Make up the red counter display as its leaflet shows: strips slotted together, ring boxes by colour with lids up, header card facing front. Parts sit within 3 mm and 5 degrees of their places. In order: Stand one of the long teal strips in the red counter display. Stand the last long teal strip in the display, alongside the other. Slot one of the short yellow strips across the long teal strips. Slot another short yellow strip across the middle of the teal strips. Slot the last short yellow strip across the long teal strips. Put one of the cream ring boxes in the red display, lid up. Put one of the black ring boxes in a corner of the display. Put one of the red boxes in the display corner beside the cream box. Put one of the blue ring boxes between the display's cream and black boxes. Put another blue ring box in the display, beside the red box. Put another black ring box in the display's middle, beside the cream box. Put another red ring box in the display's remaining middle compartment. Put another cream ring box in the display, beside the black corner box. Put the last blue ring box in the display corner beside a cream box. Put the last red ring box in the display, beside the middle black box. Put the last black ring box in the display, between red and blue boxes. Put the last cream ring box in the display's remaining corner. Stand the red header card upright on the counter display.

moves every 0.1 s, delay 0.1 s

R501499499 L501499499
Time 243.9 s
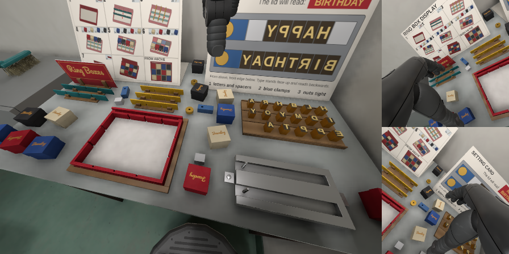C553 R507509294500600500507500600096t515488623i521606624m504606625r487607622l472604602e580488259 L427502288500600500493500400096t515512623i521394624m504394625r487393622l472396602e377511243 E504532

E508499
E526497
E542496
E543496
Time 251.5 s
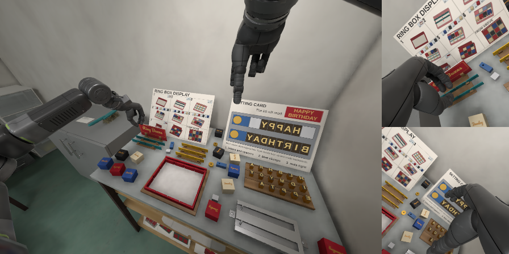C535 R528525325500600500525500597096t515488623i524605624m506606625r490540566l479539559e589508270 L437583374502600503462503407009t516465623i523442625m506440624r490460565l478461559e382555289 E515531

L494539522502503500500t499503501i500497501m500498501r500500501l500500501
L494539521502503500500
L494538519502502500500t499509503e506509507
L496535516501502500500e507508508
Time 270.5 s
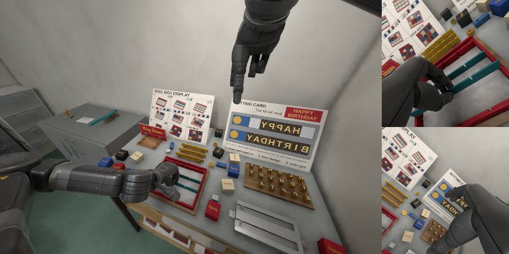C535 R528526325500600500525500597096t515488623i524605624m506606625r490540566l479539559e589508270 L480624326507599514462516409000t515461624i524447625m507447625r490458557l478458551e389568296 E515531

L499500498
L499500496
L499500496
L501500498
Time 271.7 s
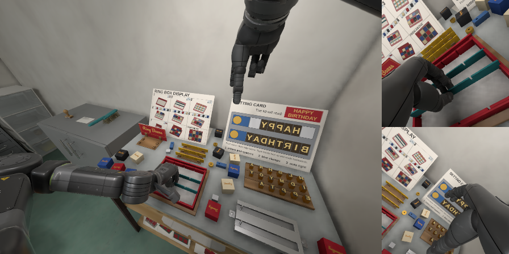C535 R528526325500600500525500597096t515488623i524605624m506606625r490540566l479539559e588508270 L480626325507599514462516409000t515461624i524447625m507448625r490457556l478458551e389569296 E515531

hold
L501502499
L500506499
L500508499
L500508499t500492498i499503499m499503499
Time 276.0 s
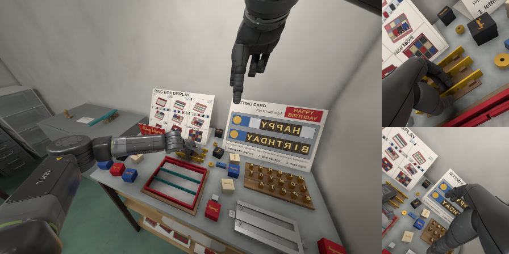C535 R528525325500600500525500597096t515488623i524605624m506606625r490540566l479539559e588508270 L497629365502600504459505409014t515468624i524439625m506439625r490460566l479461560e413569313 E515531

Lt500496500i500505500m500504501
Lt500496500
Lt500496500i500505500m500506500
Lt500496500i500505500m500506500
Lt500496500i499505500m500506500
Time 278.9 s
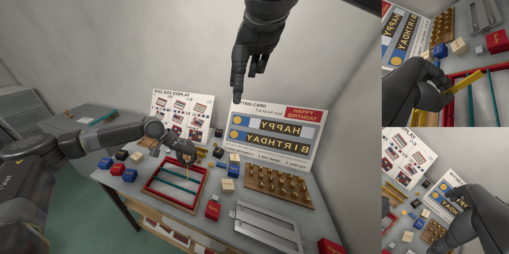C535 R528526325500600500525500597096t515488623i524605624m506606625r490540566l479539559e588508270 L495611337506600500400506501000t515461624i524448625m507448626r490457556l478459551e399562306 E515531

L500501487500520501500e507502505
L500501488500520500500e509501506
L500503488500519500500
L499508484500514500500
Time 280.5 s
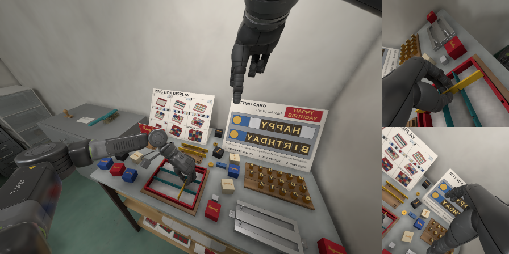C535 R528525325500600500525500597096t515488623i524605624m506606625r490540566l479539559e588508270 L494623325509599496409510539000t515461624i524448625m507448626r490457556l478459551e401569306 E515531

L501503498
hold
L502501498
L503500498
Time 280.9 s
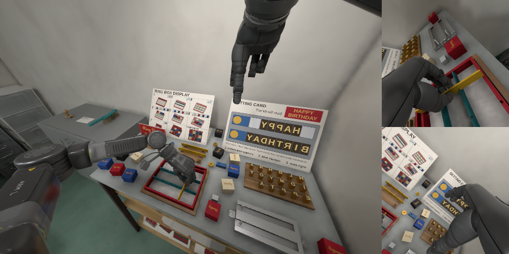C535 R528525325500600500525500597096t515488623i524605624m506606625r490540566l479539559e588508270 L494624325511599495408512538000t515461624i524448625m507448626r490457556l478459551e400571305 E515531

L503500498
L501500499
L499500500
L498500501
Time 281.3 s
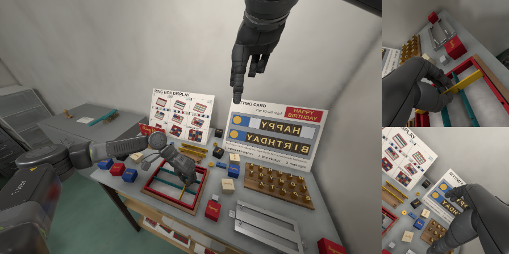C535 R528525325500600500525500597096t515488623i524605624m506606625r490540566l479539559e588508270 L495624324511599495408512538000t515461624i524448625m507448626r490457556l478459551e400571305 E515531

L498500500
L500500499
L501500497
L503500497
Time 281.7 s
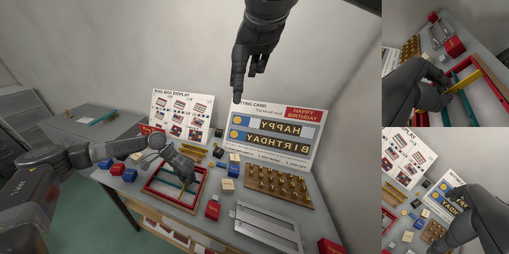C535 R528525325500600500525500597096t515488623i524605624m506606625r490540566l479539559e588508270 L494625325511599495408512538000t515461624i524448625m507448626r490457556l478459551e400571305 E515531

L502501498
L501501499
L500501500
hold
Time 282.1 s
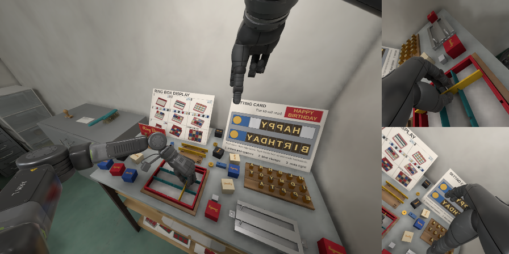C535 R528525325500600500525500597096t515488623i524605624m506606625r490540566l479539559e588508270 L494626324511599495408512538000t515461624i524448625m507448626r490457556l478459551e400571305 E515531

Lt502489496i498504498m499506496
hold
hold
hold
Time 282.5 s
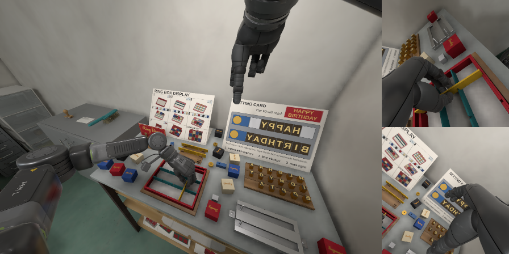C535 R528525325500600500525500597096t515488623i524605624m506606625r490540566l479539559e588508270 L494626325511599495408512538000t515461624i523447625m506448625r490457556l478459551e400572305 E515531

hold
L501503499
L501506499
L500509498
L500508499t501492498i500504499m500505498e501500501
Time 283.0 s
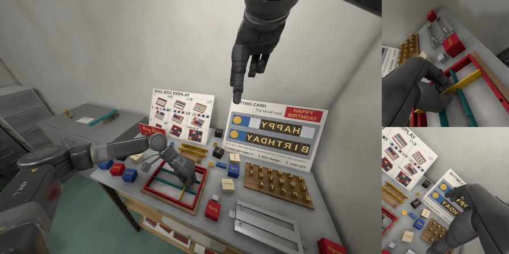C535 R528525325500600500525500597096t515488623i524605624m506606625r490540566l479539559e588508270 L494627325511599495408512538000t515461624i523447625m506448625r490457556l478459551e400572305 E515531

L500505499t500497499i500501499m500502499
Lt500501500i500499500m500499500
Lt500501500
L501499499t500502500i499498500m500498500
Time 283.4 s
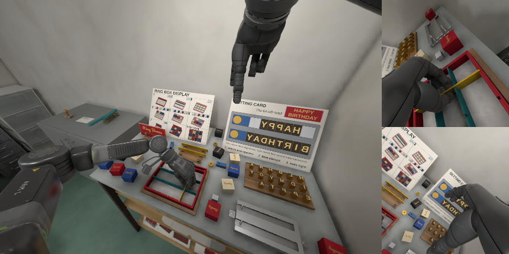C535 R528525325500600500525500597096t515488623i524605624m506606625r490540566l479539559e588508270 L494629325511599495409512538001t515463624i524446625m507447625r490457556l478459551e400572305 E515531

Lt500502500i500497500m500498500
Lt500505500i500494500m500493500r500501501l500501501
Li500494500m500493500r500501502l500501504
Lt500502500i500496500r500502506l500501503
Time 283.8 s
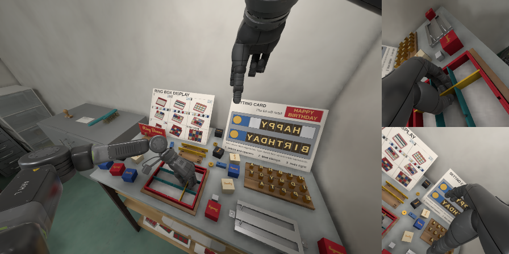C535 R528525325500600500525500597096t515488623i524605624m506606625r490540566l479539559e588508270 L494629325511599495408512538011t515467624i523441625m506441625r490458557l478459553e400572305 E515531

Lt500501500r500501504l501501506
L501497499
L501485499r500502503l501501504
L501471500r500502503
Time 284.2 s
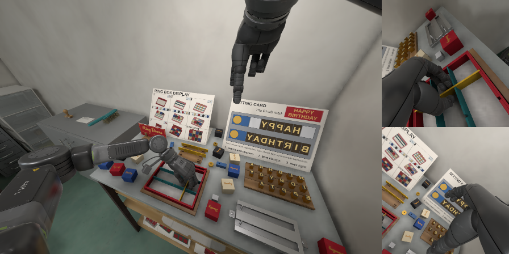C535 R528525325500600500525500597096t515488623i524605624m506606625r490540566l479539559e588508270 L494629325511599495408512538014t515468624i523439625m507438625r490459561l479461558e400572305 E515531

L502460510r500501503
L503459519500499500500
L504470521500493501500r500499501
L503485516500486501500r500499501e498489500
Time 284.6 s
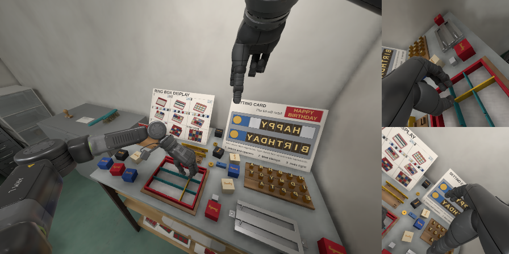C535 R528525325500600500525500597096t515488623i524605624m506606625r490540566l479539559e588508270 L495614330511599495408512537014t515468624i523439625m507438625r490461565l479461559e401568307 E515531

L502494513500481501500r500499501
L502496512500480501500
L503497513500480501500
L503497514500480501500
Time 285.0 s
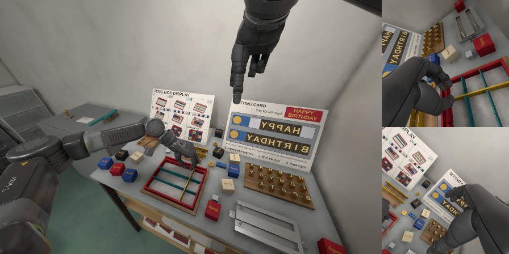C535 R528525325500600500525500597096t515488623i524605624m506606625r490540566l479539559e588508270 L496612336510599497401511513014t515468624i523439625m507438625r490460566l479461559e400564306 E515531

L503496516500480501500
L503497516500480501500
L504498517500480501500
L504498518500480501500e503491503
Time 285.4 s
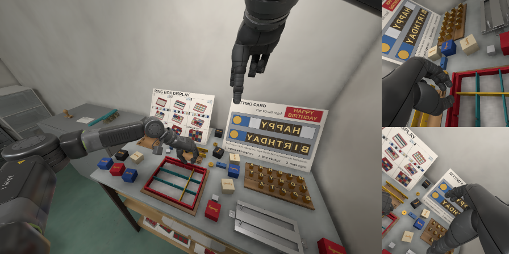C535 R528526325500600500525500597096t515488623i524605624m506606625r490540566l479539559e588508270 L497611343509600499402509485014t515468624i523439625m507438625r490460566l479461559e399562306 E515531

L504498519500480501500e505490504
L504498519500480501500
L504498519500480501500
L504499519500480501500
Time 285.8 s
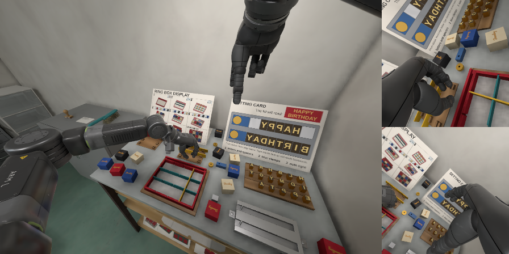C535 R528526325500600500525500597096t515488623i524605624m506606625r490540566l479539559e588508270 L498611351508600501410508458014t515468624i523439625m507438625r490460566l479461559e401559308 E515531

L503500518501480501500
L503500517501480501500
L503500516500480501500
L503501515500480501500
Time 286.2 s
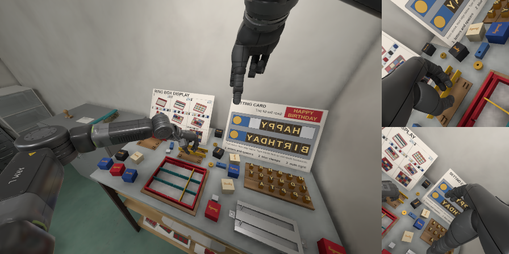C535 R528526325500600500525500597096t515488623i524605624m506606625r490540566l479539559e588508270 L499612359506600503425507435014t515468624i523439625m507438625r490460566l479461559e405558310 E515531

L504502514500480501500e514498508
L503502513500480501500
L503501512500481501500
L503503512500482501500
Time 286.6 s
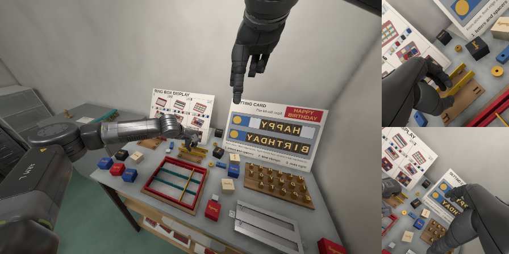C535 R528525325500600500525500597096t515488623i524605624m506606625r490540566l479539559e588508270 L500613365504600504446505416014t515468624i523439625m507438625r490460566l479461559e410558313 E515531

L503510517500488501500
L504517521
L503523517
L502522508
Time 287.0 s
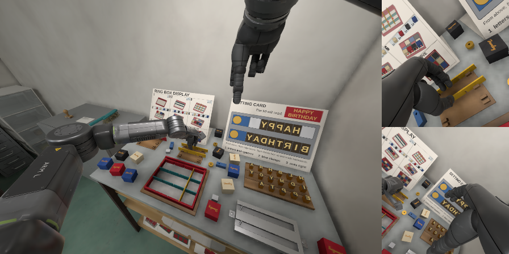C535 R528525325500600500525500597096t515488623i524605624m506606625r490540566l479539559e588508270 L501618372502600504458504410014t515468624i523439625m507438625r490460566l479461559e416560316 E515531

L501514501
L500504498501499500500
hold
hold
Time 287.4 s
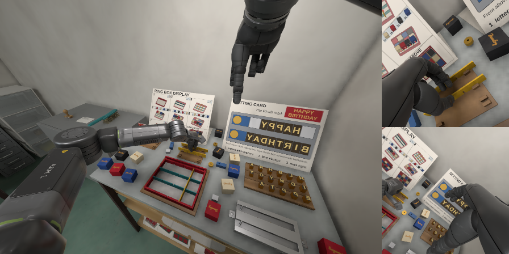C535 R528525324500600500525500597096t515488623i524605624m506606625r490540566l479539559e588508270 L501623373502600504458505409014t515468624i523439625m507438625r490460566l479461559e418563316 E515531

hold
L500506500
L500513500500499500500e504503501
L500516500
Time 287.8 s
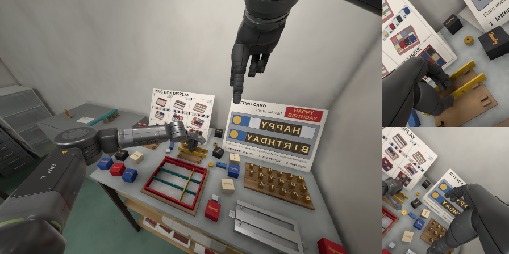C535 R528525325500600500525500597096t515488623i524605624m506606625r490540566l479539559e588508270 L501625374502600504458505409014t515468624i523439625m507438625r490460566l479461559e418564316 E515531

L501513500
hold
L501502498
hold
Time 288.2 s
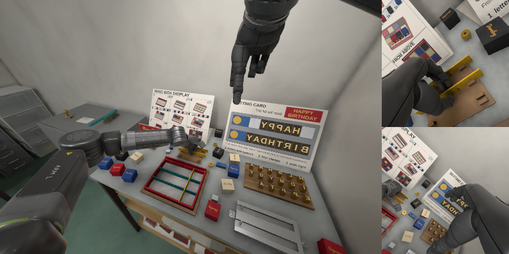C535 R528526325500600500525500597096t515488623i524605624m506606625r490540566l479539559e588508270 L501630374502600504459505409014t515468624i523439625m507438625r490460566l479461559e419566316 E515531

Lt500498500i500501500m500503500
Lt500496501i500504501m500505500
Lm500505500
Lt500496500i500505500m500506500
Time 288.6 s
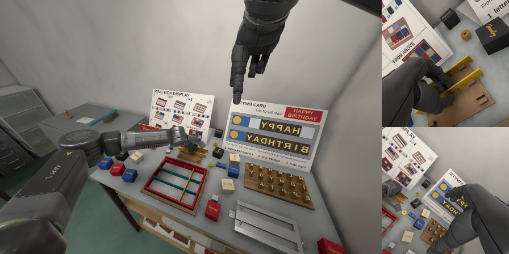C535 R528526325500600500525500597096t515488623i524605624m506606625r490540566l479539559e588508270 L501630374502600504459505409007t515465625i523442626m507443625r490460566l479461559e419566316 E515531

Lt500494500i500507500m500506500
Lt500494500i500507500m500505500
L500497499t500497499i500502499m500501499
L500485499t501494497i499502498m499502498r500500499l500500499
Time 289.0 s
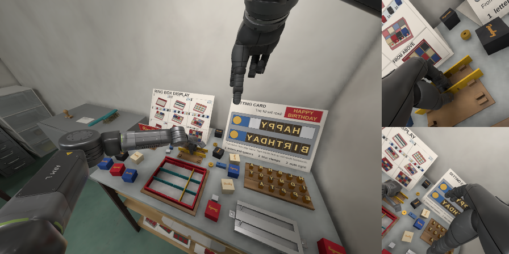C535 R528526325500600500525500597096t515488623i524605624m506606625r490540566l479539559e588508270 L501630374502600504459505409000t515462626i524447626m507447626r490460566l479461559e419566316 E515531

L500470498t501489495i499503497m499504497r500500497l500500497
L497457490t501489496i499504498l501500497
L493455482500501500500i499505498m500505497r500500497
L492468480500507501500r500500497l501499497
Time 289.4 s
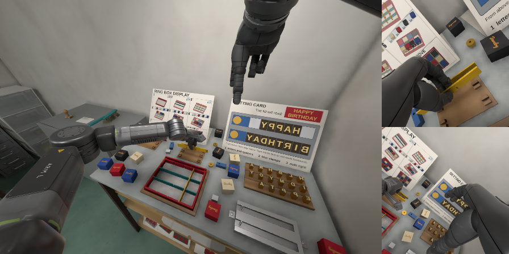C535 R528526325500600500525500597096t515488623i524605624m506606625r490540566l479539559e588508270 L500618371502600505459505409000t515461624i524446625m506447625r490460563l479461557e417562316 E515531

L493483483500514501500e484489493
L494494486499519500500r500500497l500500498
L495496487499520500500m499505498r500500497l500500498
L495496486500520500500
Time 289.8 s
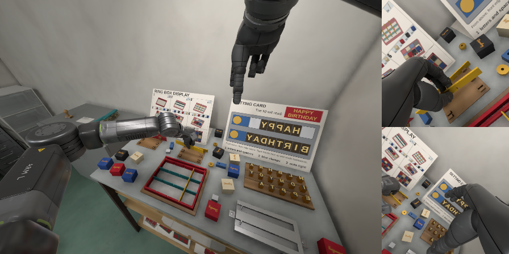C535 R528526325500600500525500597096t515488623i524605624m506606625r490540566l479539559e588508270 L497611365503600504442505419000t515461624i524447625m507447625r491460560l479460554e410557313 E515531

L495496485500520500500
L494497484500521500500r499499498l500499499
L494497483500521500500
L493498483500520500500
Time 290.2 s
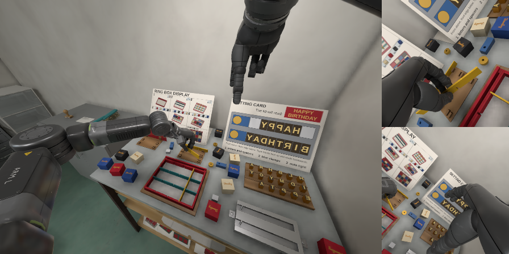C535 R528526325500600500525500597096t515488623i524605624m506606625r490540566l479539559e588508270 L495610359503600503421505439000t515461624i524447625m506447625r490459557l479460552e404557310 E515531

L493498482499520500500r500498499l500499499
L493498481499521500500
L493498480500521500500
L492500480500521500500e492502494
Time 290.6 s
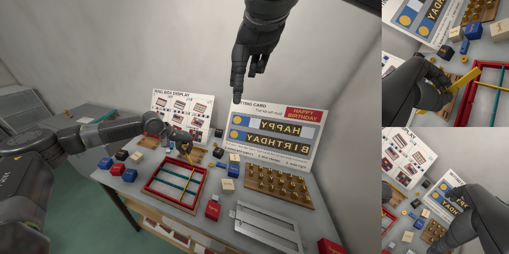C535 R528526325500600500525500597096t515488623i524605624m506606625r490540566l479539559e588508270 L492610352504600502407505463000t515461624i524447625m506447625r490458556l478458551e400558306 E515531

L493500481500520500500
L493500482500521500500
L494500482500521500500
L494500484500520500500
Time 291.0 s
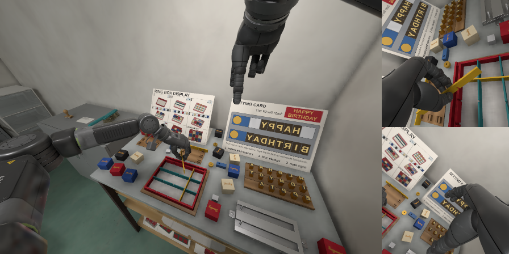C535 R528526325500600500525500597096t515488623i524605624m506606625r490540566l479539559e589508270 L489610345505600501400505491000t515461624i524447625m506447625r490457556l478458551e397560304 E515531

L494501485500520501500
L494501485500521501500
L495502486499521500500
L496502487499520500500
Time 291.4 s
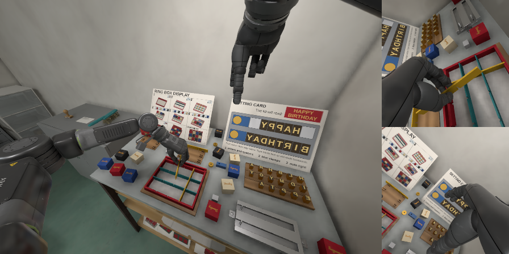C535 R528526325500600500525500597096t515488623i524605624m506606625r490540566l479539559e589508270 L486611339505600500402505520000t515461624i524447625m506447625r490457556l478458551e397562304 E515531

L496503487500519500500e505501504
L494509482500513500500
L492516479500506500500
L493522482500502501500
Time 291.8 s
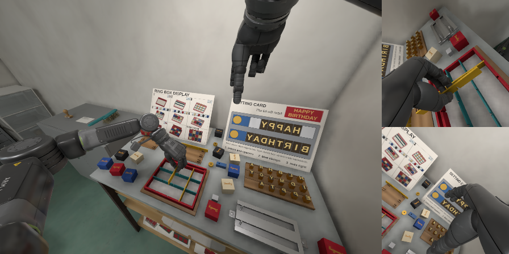C535 R528525325500600500525500597096t515488623i524605624m506606625r490540566l479539559e588508270 L484614333505600498409505541000t515461624i524447625m506447625r490457556l478458551e398563305 E515531

L497522491
L499515497
L501506499
hold
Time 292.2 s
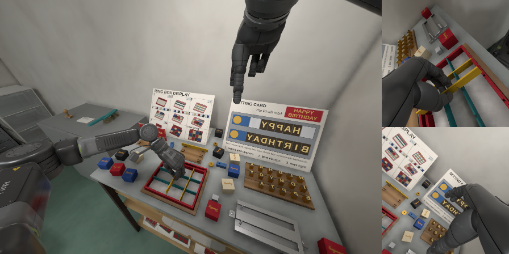C535 R528525325500600500525500597096t515488623i524605624m506606625r490540566l479539559e588508270 L482621330504600498409505542000t515461624i524447625m506447625r490457556l478458551e396566303 E515531

hold
hold
L499500499500501497500t500490497m500506497
L497502499499502494500
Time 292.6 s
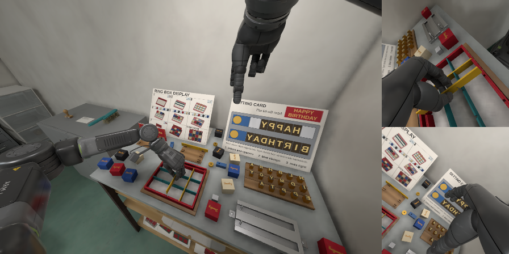C535 R528525325500600500525500597096t515488623i524605624m506606625r490540566l479539559e588508270 L482621330504600498409505542000t515461624i524447625m506447625r490457556l478458551e396566303 E515531

L496504499499502493500
L498503499500501494500
L499503499
L500503499500500499500
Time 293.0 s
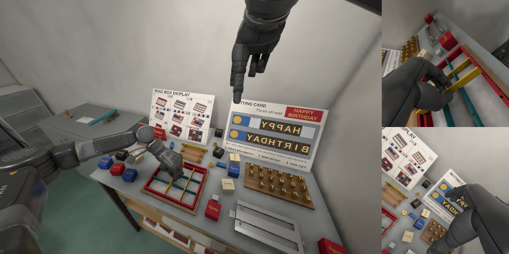C535 R528525325500600500525500597096t515488623i524605624m506606625r490540566l479539559e588508270 L481623330513599497411513544000t515461624i524447625m506447625r490457556l478458551e394568301 E515531

L502502498
hold
L503500497
hold
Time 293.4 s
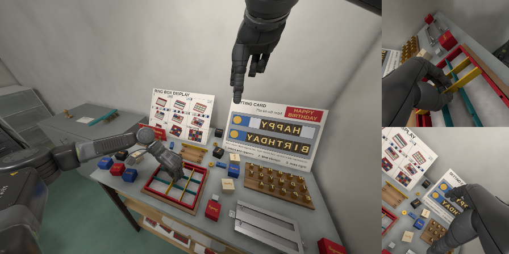C535 R528525325500600500525500597096t515488623i524605624m506606625r490540566l479539559e588508270 L482624330513599497411513544000t515461624i524447625m506447625r490457556l478458551e394569300 E515531

L501500499
L500500501
L499500501
L498500500
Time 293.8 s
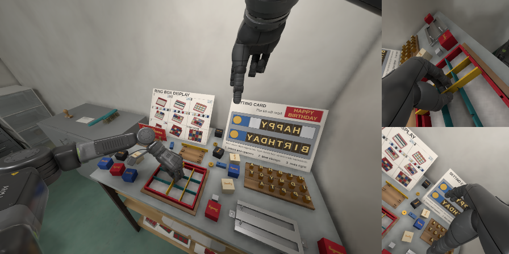C535 R528525325500600500525500597096t515488623i524605624m506606625r490540566l479539559e588508270 L482625330513599497411513544000t515461624i524447625m506448625r490457556l478458551e394569301 E515531

L499500499
L501500498
L503500497
L503500498
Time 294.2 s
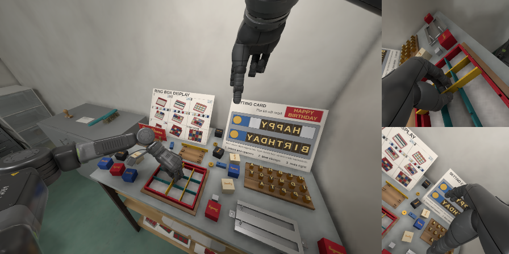C535 R528525325500600500525500597096t515488623i524605624m506606625r490540566l479539559e588508270 L481625330513599497411513544000t515461624i524447625m506448625r490457556l478458551e394569300 E515531

L501501499
hold
hold
L500499499
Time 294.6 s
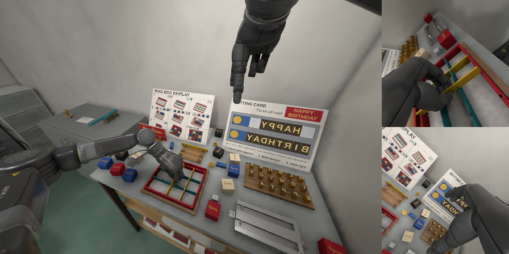C535 R528525325500600500525500597096t515488623i524605624m506606625r490540566l479539559e588508270 L482626330513599497411513544000t515461624i524447625m506448625r490457556l478458551e394570300 E515531

hold
hold
hold
L500503499
L500506499
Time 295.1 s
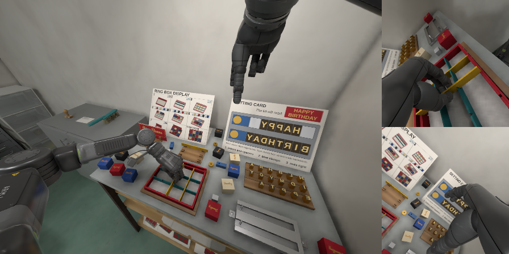C535 R528525325500600500525500597096t515488623i524605624m506606625r490540566l479539559e588508270 L482626330513599497411513544000t515461624i524447625m506448625r490457556l478458551e394570300 E515531

L501508499e503501502
L501508499t500492497i499503499m499504498e503501502
Lt500497499i500501499m500502499e501500501
L500502499t500501500i500499500m500499500
